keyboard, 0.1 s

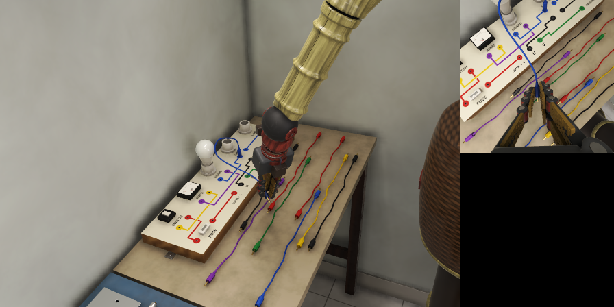R 28 773 977, -14 93 33, 93 0 38, 12. Base. Camera 878, -5 55 83, 100 9 0

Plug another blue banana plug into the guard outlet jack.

> a3 r2 w9 i5 q2 j2 x12
